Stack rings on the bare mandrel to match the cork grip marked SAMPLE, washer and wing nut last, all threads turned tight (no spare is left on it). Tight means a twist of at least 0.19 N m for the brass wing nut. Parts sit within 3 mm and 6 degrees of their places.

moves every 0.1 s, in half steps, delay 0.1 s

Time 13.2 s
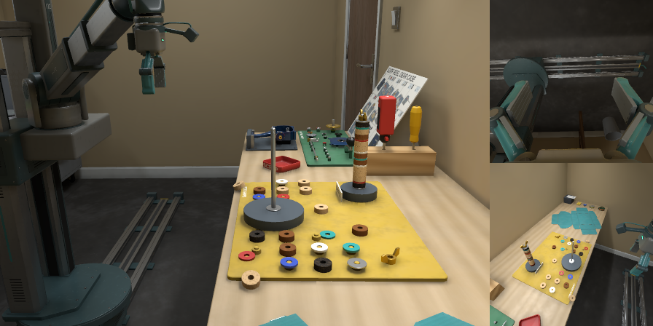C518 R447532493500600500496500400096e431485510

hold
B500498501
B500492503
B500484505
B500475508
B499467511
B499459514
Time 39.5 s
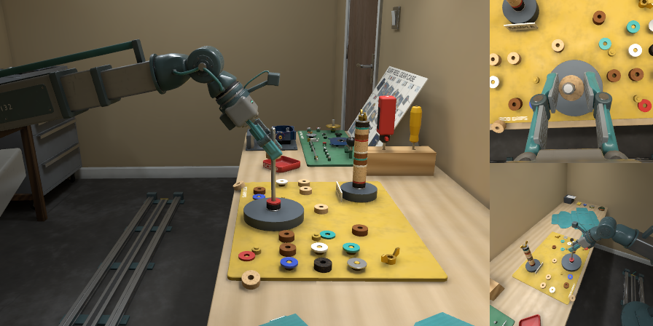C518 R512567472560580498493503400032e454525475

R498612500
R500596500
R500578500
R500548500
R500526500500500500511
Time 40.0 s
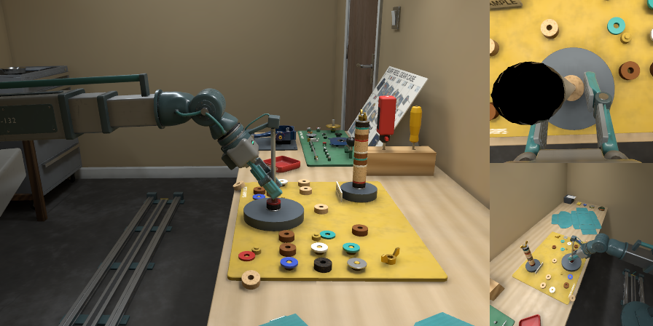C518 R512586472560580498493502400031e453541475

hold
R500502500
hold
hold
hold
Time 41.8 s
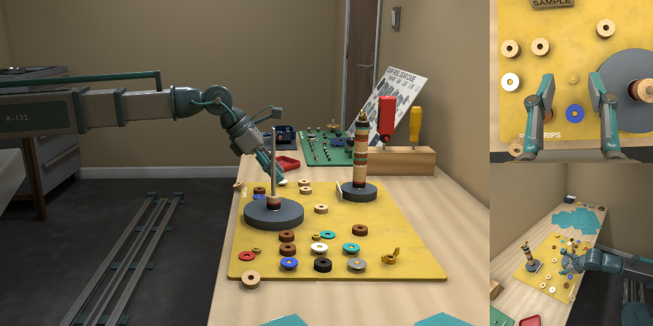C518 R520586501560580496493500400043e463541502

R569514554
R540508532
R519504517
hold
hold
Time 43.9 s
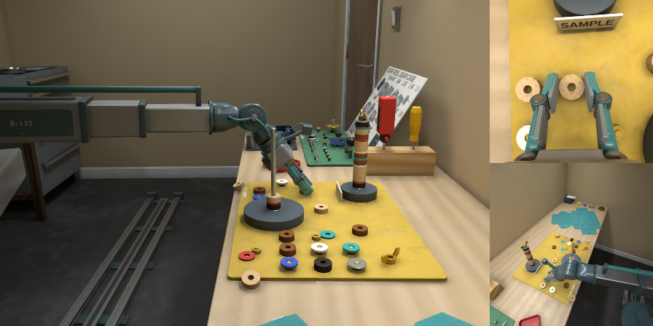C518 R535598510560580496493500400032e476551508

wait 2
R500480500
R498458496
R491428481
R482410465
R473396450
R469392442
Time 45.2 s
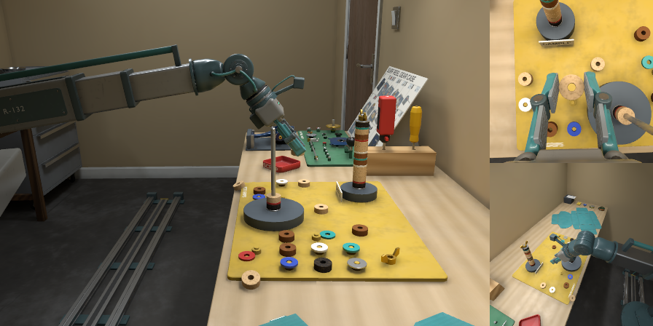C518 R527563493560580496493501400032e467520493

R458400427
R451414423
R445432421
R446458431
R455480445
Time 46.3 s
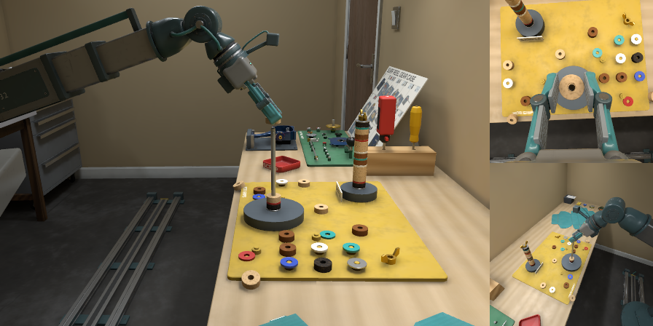C518 R512543472560580496493500400032e454505476

R500514500
R500516500
R500516500
R500520500
R500540500
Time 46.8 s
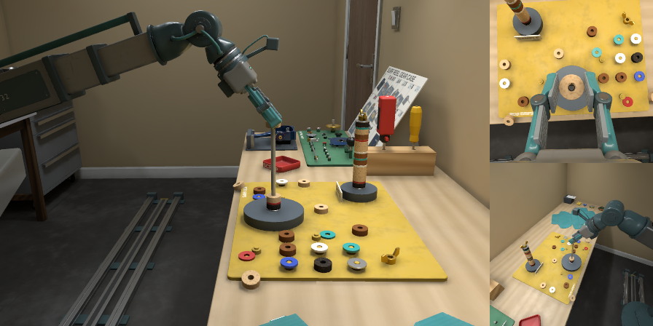C518 R512546472560580495493499400032e454508477

R500566500
R500596500
R500618500
R500630500
R498630500
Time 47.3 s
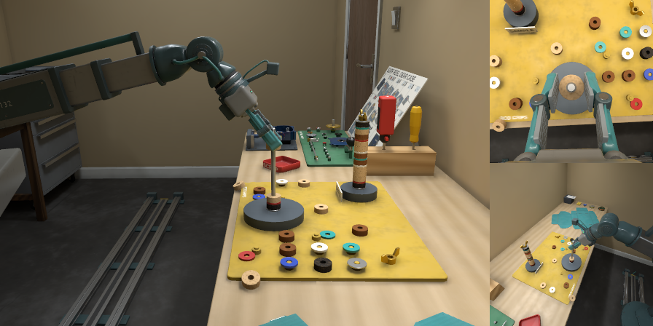C518 R512560472560580495493499400032e454519477

R498616500
R500596500
R500562500
R500532500500500502510
hold
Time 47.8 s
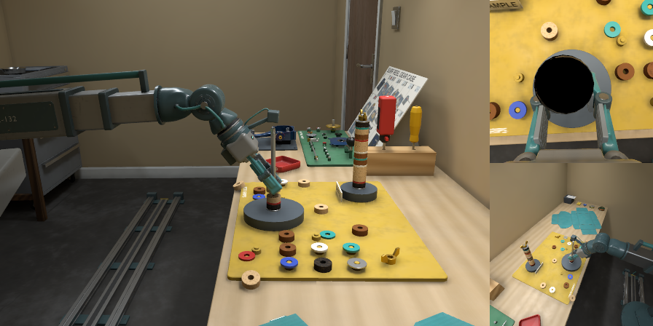C518 R512584472560579495493499400032e453539477

hold
R500500500500500500500
R500500500
hold
hold
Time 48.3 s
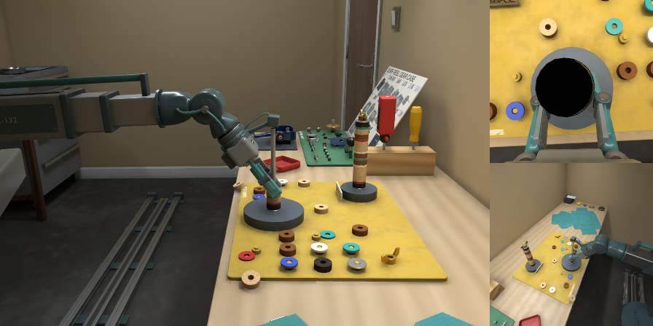C518 R512584472560580495493499400034e453540477

hold
hold
hold
R472492502
R449484509
R442478539
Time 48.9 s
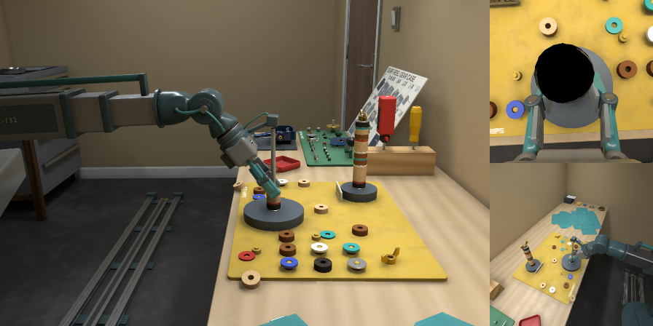C518 R510584472560580495493499400042e453539477

R460476572
R498484604
R529494620
R555506624502500500500
R569516620
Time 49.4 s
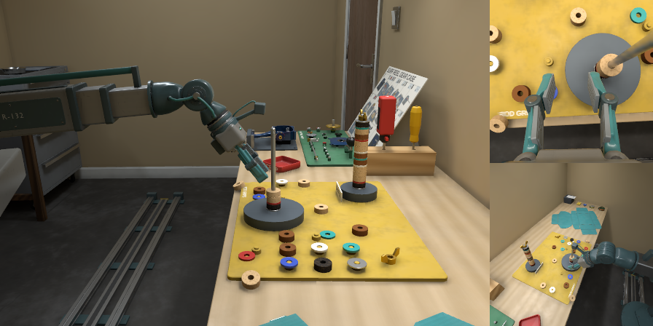C518 R508580492560580494493499400042e449536494

R577522613
R582526609
R586528605
R582528601502498500500
R571524586
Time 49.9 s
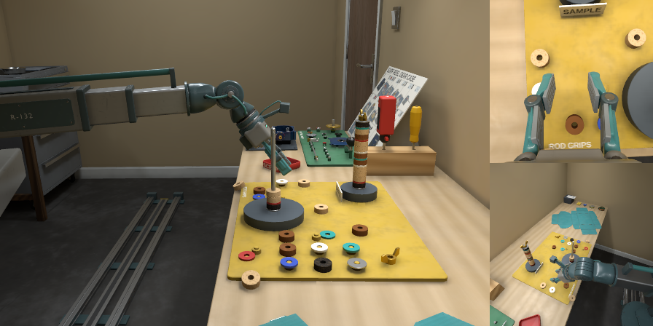C518 R523585513560580495493499400042e463540509

R554518565
R532510540
hold
hold
hold
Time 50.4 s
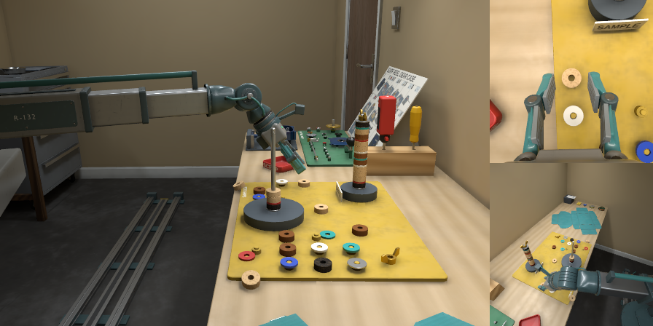C518 R532588524560580496493500400042e474543520

R512520499
R522540497
R524556497
R518556499
R510538501
hold
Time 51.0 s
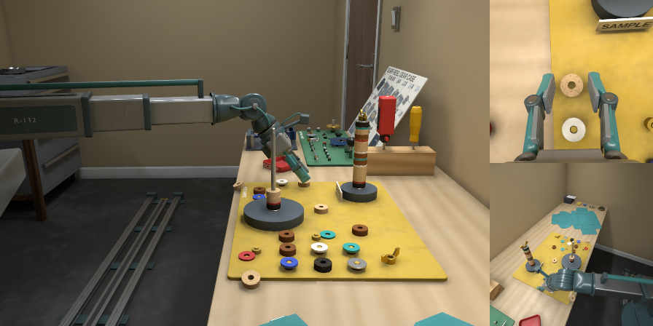C518 R536597524560580496494500400042e477551520

hold
R500500500500500500482
hold
hold
hold
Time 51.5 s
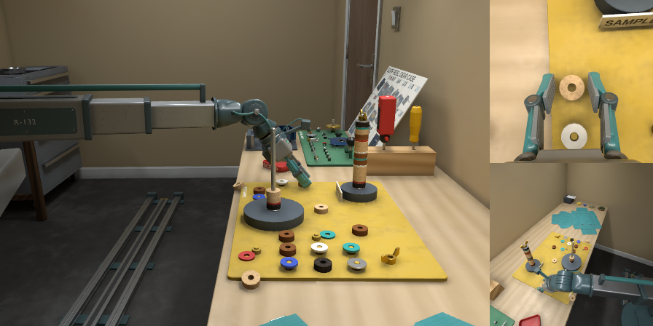C518 R536598524560580496494500400035e478551520

hold
hold
hold
hold
R498476496
R496452492
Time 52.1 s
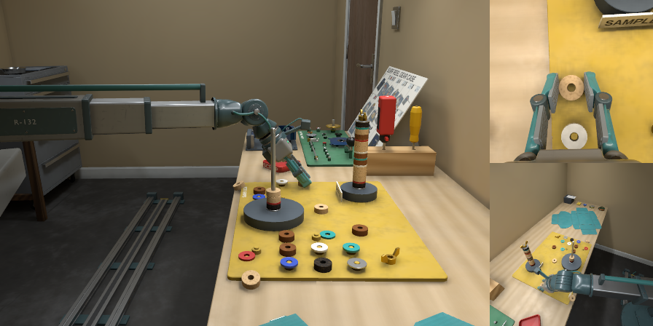C518 R536598524560580496494500400032e478551520

R486420471
R477402451
R468390430
R465388422
R463388420
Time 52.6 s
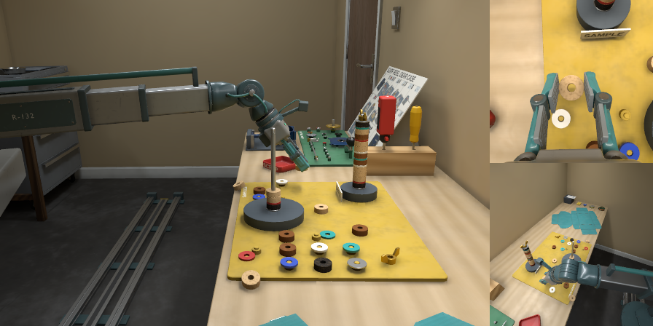C518 R532580515560580496494500400032e473534511

R463388418
R463388418
R461390416
R459396409
R456406401
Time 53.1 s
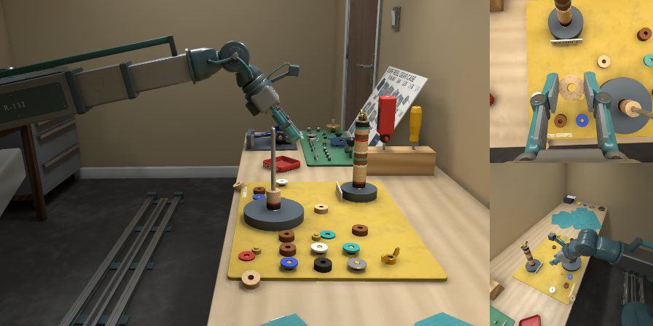C518 R524557498560580496494500400032e465514496

R450424393
R449444389
R454468401
R465484424
R479496455
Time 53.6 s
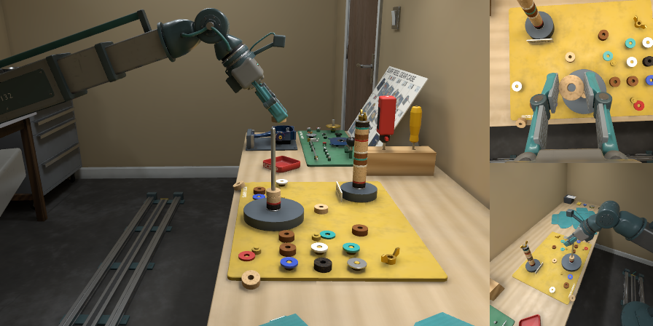C518 R514543476560580496494500400032e456505478

hold
R498500494
hold
hold
R500500500
hold
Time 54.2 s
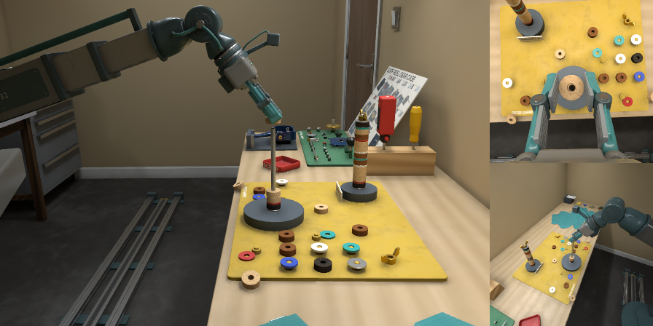C518 R512543472560580496494500400032e454505476

R500504500
R500508500
R500514500
R500516500
R500516500
R500520500
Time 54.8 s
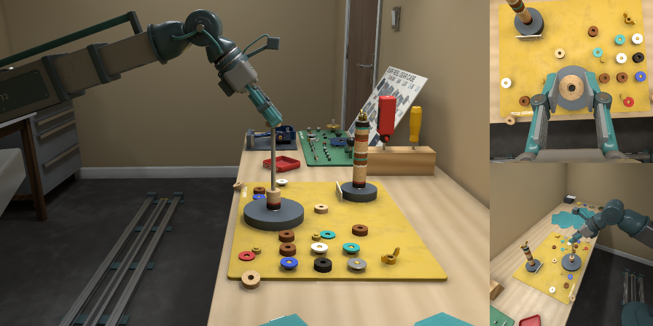C518 R512545472560580496494500400032e454507476

R500536500
R500560500
R500588500
R500608500
R500620500
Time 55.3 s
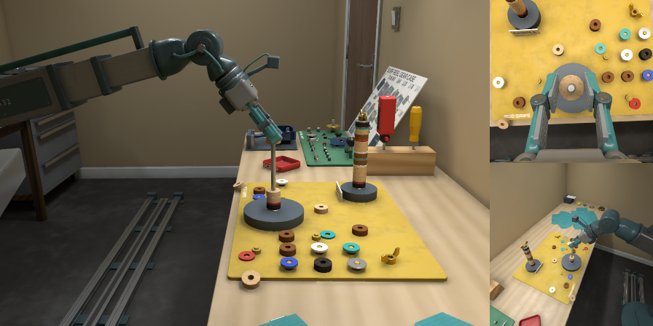C518 R512559472560580496493500400032e454518476

R500622500
R498608500
R498586500502500500490
R498554500
R500528500500500500510
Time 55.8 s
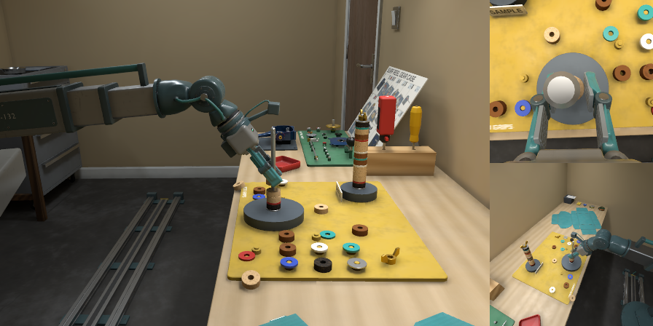C518 R512579472560580496494500400031e453534476

hold
hold
R500500500
hold
hold
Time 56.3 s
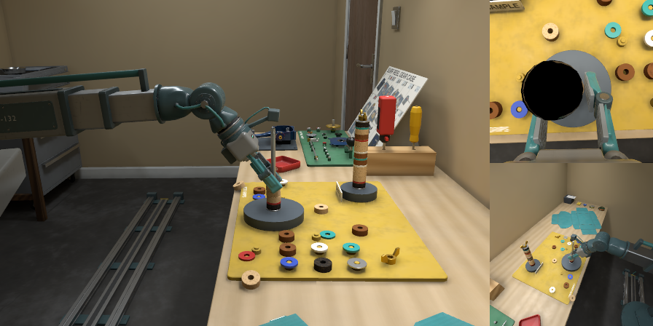C518 R512581472560580496494500400041e453537476

hold
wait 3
R472492502
R446484497
R436476464
R452478425
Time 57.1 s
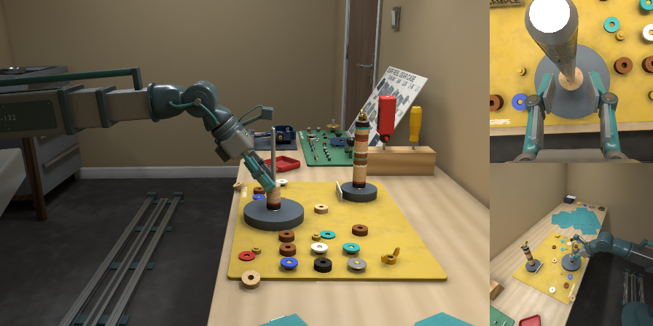C518 R506579471560580496494500400042e447535475

R491488389
R524498375
R556512375
R575526384
R592538397
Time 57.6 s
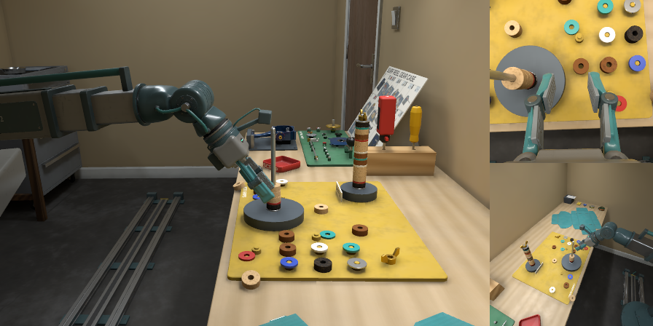C518 R510579447560580496494500400042e452535455

R597544414
R588542431
R569532450
R540520470
hold
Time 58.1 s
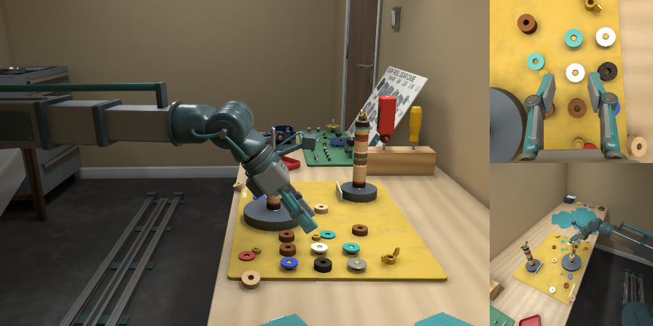C518 R527587433560580496494500400042e469542442

hold
hold
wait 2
R512520501
R522540499
R524556499
